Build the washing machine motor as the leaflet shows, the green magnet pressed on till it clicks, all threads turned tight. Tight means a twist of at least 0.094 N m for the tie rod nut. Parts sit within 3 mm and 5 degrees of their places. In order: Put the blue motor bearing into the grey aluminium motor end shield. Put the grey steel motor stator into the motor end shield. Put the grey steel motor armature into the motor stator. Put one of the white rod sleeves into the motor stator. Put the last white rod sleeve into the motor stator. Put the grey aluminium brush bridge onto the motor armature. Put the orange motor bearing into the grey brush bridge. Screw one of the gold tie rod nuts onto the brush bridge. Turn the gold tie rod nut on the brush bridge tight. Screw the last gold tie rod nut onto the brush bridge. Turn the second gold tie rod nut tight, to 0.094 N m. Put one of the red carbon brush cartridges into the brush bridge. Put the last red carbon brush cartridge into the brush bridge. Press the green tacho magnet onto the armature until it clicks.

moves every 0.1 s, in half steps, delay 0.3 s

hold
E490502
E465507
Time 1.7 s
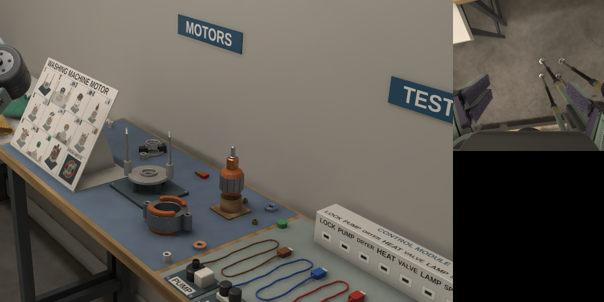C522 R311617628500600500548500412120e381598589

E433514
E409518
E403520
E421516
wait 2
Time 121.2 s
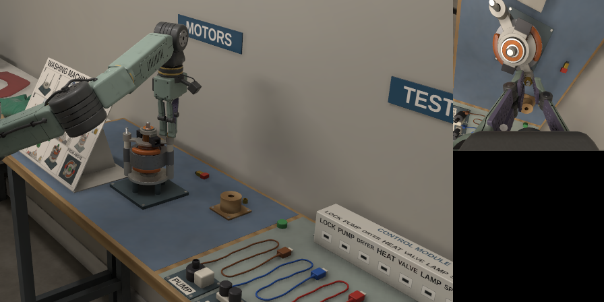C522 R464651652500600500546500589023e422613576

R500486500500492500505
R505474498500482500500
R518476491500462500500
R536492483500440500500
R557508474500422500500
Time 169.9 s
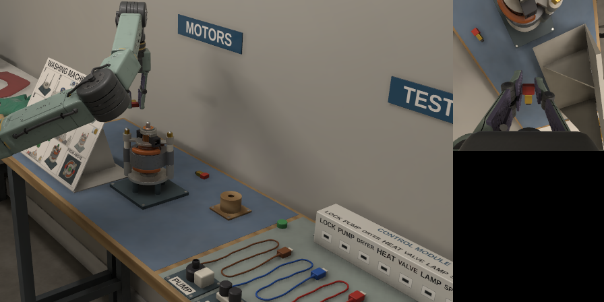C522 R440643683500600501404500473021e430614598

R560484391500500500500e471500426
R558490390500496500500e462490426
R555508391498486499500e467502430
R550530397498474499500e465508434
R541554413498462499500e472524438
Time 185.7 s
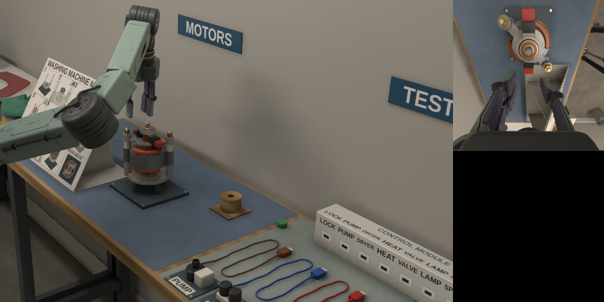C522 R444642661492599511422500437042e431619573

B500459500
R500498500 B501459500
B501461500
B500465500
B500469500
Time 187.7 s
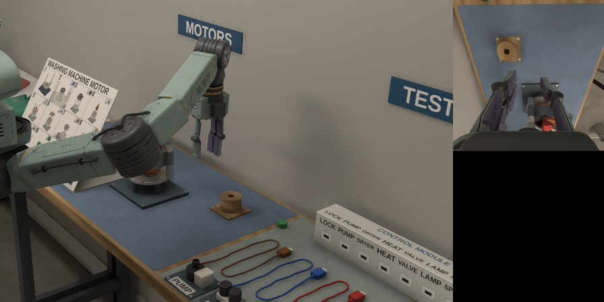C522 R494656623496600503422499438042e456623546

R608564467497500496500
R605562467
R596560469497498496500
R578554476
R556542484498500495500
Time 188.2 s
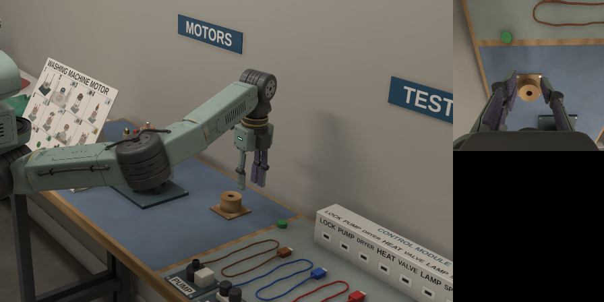C522 R523672614498600501422499438042e461632553

R534532491
R515518497
hold
hold
R500498500
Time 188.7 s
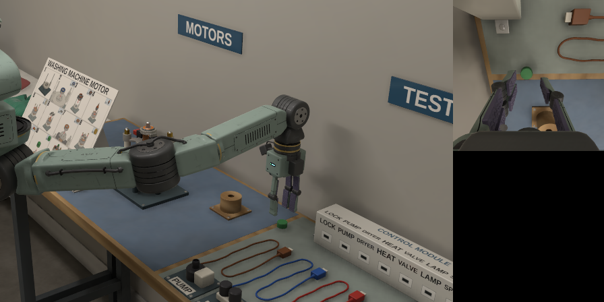C522 R538684609500600500422500438042e464637560

hold
hold
R500512500
R500526500
R500534500
R500532500
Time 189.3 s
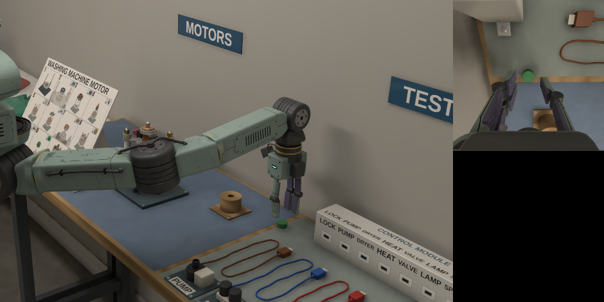C522 R538684609500600500422500438042e464637559

R500526500
R500518500500498500500
R500510500
hold
hold
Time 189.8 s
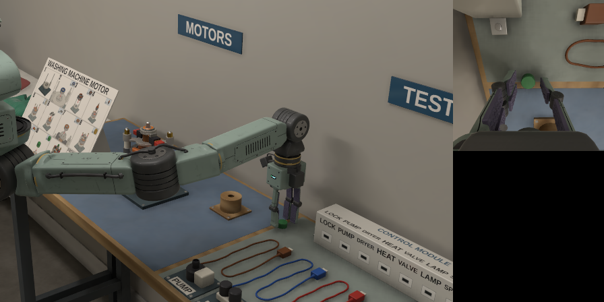C522 R538692609500600500422500438042e464641558

hold
R500500500500500500460
R500500500500500500460
R500500500500500500460
hold
hold
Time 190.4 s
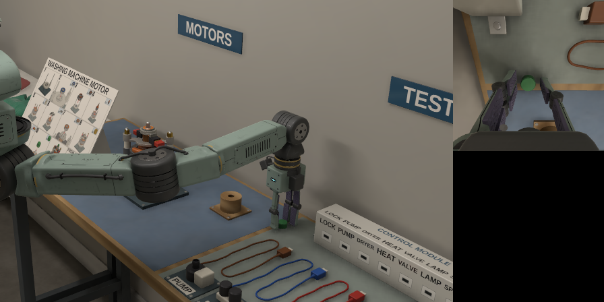C522 R538692609500600500422500437035e464641558

hold
hold
hold
R499490502
R496474503
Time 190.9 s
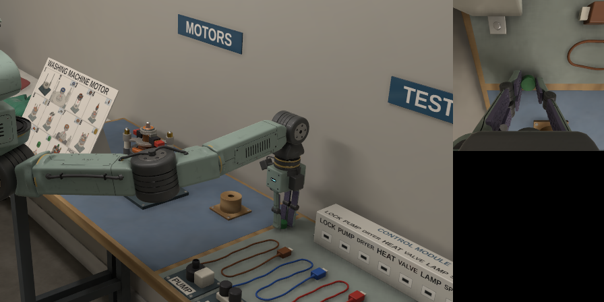C522 R538692609500600500422500437024e464641558

R483452511
R462438525500502500500
R440424541
R427422548
R421420551
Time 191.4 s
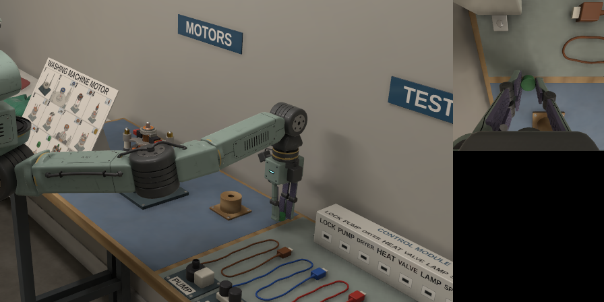C522 R535684612501600500422501437024e463636557

R417418554499502502500
R418422552
R413424554
R407430552501500503500
R400442549
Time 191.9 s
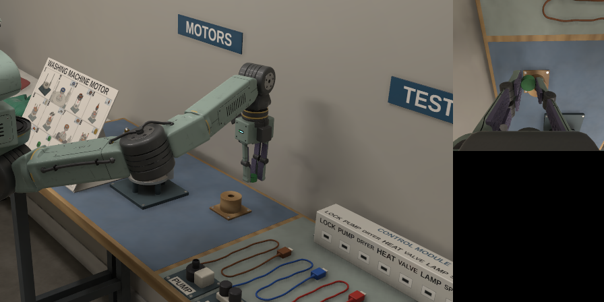C522 R514663624501600499421501438024e460625556

R395454549
R391458549
R391460549
R391462549
R390462550
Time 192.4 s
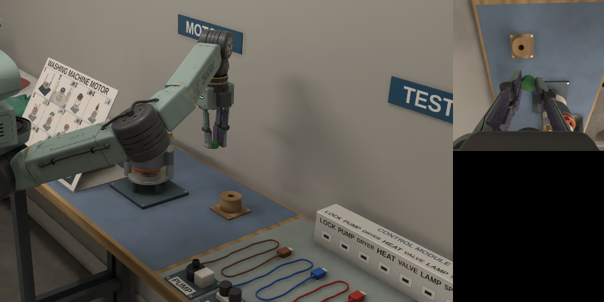C522 R488648637501600500421501438024e457616557

R390464550501498503500
R400472544
R414480538
R432490530
R461504518e502500517
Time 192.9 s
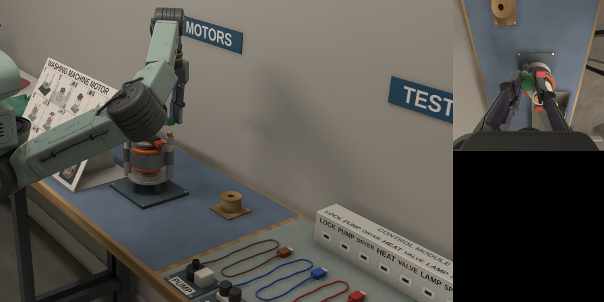C522 R460639649501600500422500438024e454607564

R482510509e509512509
R494508503
hold
hold
hold
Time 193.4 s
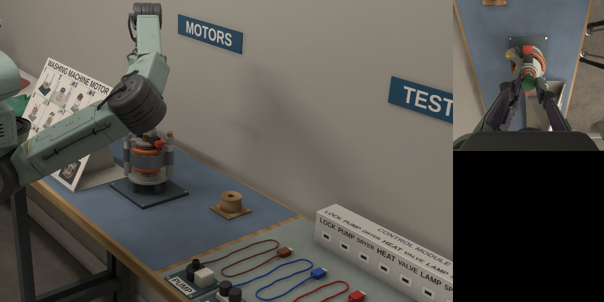C522 R450639653500600500422500438024e455607568

R503506499
R503514499501498498500
R503516499
R502514501
R500514500
R500514500
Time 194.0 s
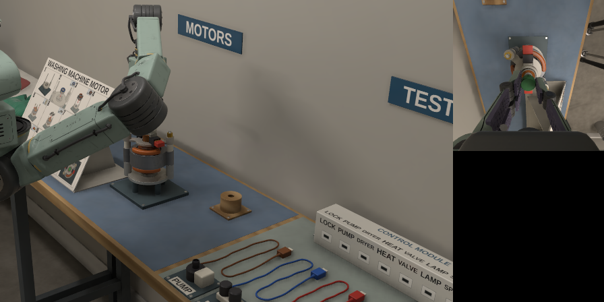C522 R450641653500600500422500437024e455608567

R500518500
R500516500
hold
R502508501
hold
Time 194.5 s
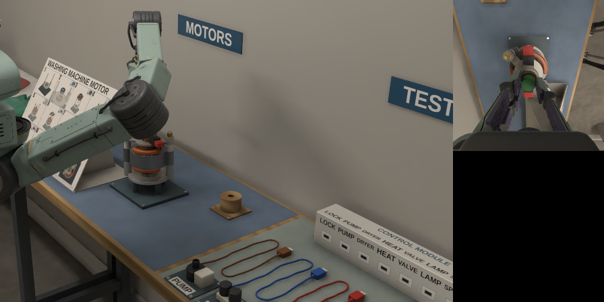C522 R450644653500600500422500437024e456609566

hold
R502502501
R502496501
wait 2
R500494500
hold
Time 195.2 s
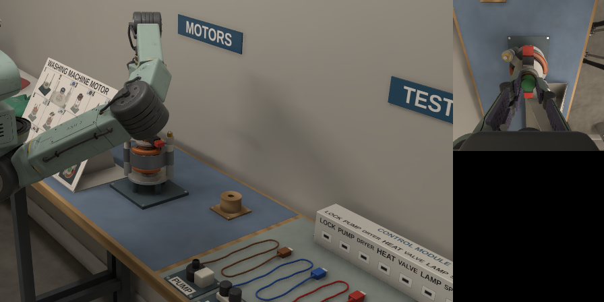C522 R450645653500600500422500437024e456609566

R500494500500500500512
hold
R500498500
hold
hold
hold
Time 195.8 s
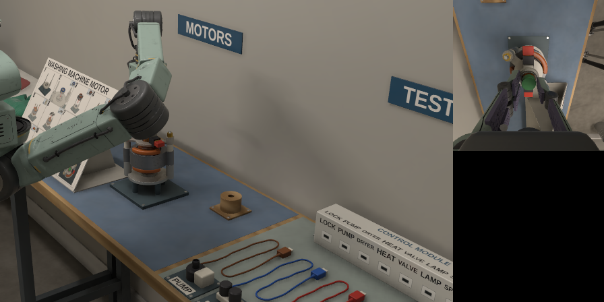C522 R450644653500600500422500437032e456609567

R500482500
R498460499
R495434497
R492422494
R483422482
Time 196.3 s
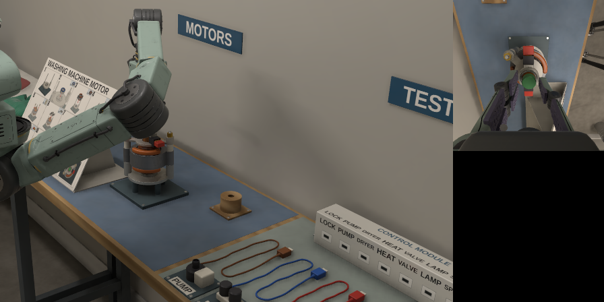C522 R450640653500600500422500437036e455607567

R472436472
R470460471
R475482475
R485496485
hold
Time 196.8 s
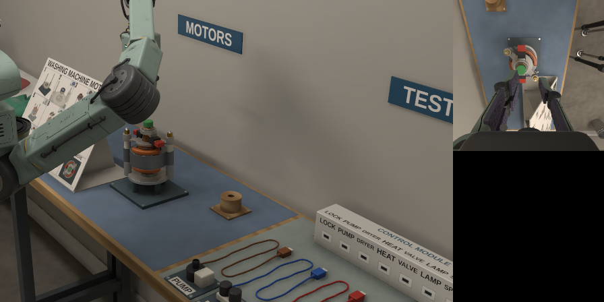C522 R445623648500600501422501437036e450600566

hold
hold
hold
hold
hold
